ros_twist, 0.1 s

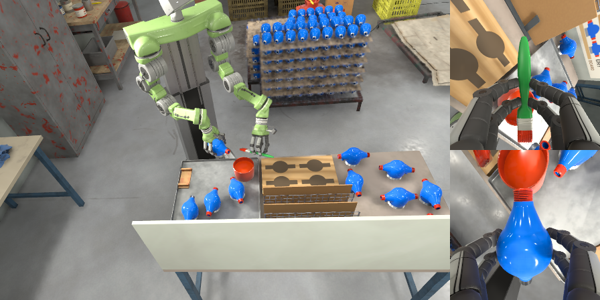R 394 -44 158, 3 22 -97, 40 -90 -19, 69, tips 19 -43 146, 18 42 146, -18 42 146, -18 -43 146. L 582 112 190, 45 -40 -80, 26 -80 55, 12, tips 18 12 146, 18 -16 146, -18 -11 145, -18 11 145. Base. Camera 1538 -410 1396, -65 23 -73, 45 88 -12

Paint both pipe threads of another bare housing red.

right_twist: {linear: {x: -0.036, y: -0.024, z: 0.000}, angular: {x: -0.01, y: 0.17, z: -0.66}}
right_gripper: {position: 0.054}
right_thumb: {thumb_x: 0.000, thumb_y: 0.000, thumb_z: 0.000}
right_index: {index_x: 0.000, index_y: 0.000, index_z: 0.000}
right_middle: {middle_x: 0.000, middle_y: 0.000, middle_z: 0.000}
right_ring: {ring_x: 0.000, ring_y: 0.000, ring_z: 0.000}
left_twist: {linear: {x: 0.001, y: -0.069, z: 0.013}, angular: {x: 0.35, y: -0.47, z: -0.24}}
left_gripper: {position: 0.000}
left_thumb: {thumb_x: 0.000, thumb_y: 0.000, thumb_z: 0.000}
left_index: {index_x: 0.000, index_y: 0.000, index_z: 0.000}
left_middle: {middle_x: 0.000, middle_y: 0.000, middle_z: 0.000}
left_ring: {ring_x: 0.000, ring_y: 0.000, ring_z: 0.000}
cmd_vel: {linear: {x: 0.000, y: 0.000}, angular: {z: 0.00}}
